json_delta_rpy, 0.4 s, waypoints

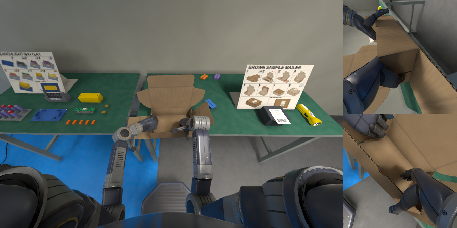R 443 -79 24, -11 -4 -99, 94 31 -12, 96, tips 15 -9 123, 21 106 124, 4 106 125, -13 107 122, -28 104 102. L 512 124 38, 82 5 -57, -6 100 0, 0, tips 15 -39 124, 20 -52 126, 4 -53 125, -13 -52 121, -28 -49 109. Base. Head 0 53. Camera 101 0 647, 61 0 -79, 0 -100 0

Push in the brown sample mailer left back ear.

{"right": {"position": {"x": -7.5, "y": 0.5, "z": -0.8}, "rotation": {"roll": -0.6, "pitch": 3.6, "yaw": 0.1}, "thumb": {"thumb_x": 0.0, "thumb_y": 0.5, "thumb_z": 0.3}, "index": {"index_x": 0.0, "index_y": -0.1, "index_z": -0.4}, "middle": {"middle_x": -1.9, "middle_y": 16.6, "middle_z": -2.8}, "ring": {"ring_x": 0.0, "ring_y": -0.5, "ring_z": -0.6}, "little": {"little_x": 0.5, "little_y": 0.1, "little_z": -0.4}}, "left": {"position": {"x": -0.7, "y": 0.2, "z": -6.7}, "rotation": {"roll": -0.1, "pitch": 0.0, "yaw": 0.0}, "thumb": {"thumb_x": 8.0, "thumb_y": -34.5, "thumb_z": -19.5}, "index": {"index_x": -0.8, "index_y": 18.1, "index_z": -9.0}, "middle": {"middle_x": 0.0, "middle_y": 9.5, "middle_z": -5.6}, "ring": {"ring_x": 2.0, "ring_y": 7.5, "ring_z": -4.0}, "little": {"little_x": 1.0, "little_y": 1.0, "little_z": 0.0}}, "base": {"forward": 0.0, "left": -0.1, "turn_left": 0.0}, "head": {"pan": -0.1, "tilt": 0.0}}
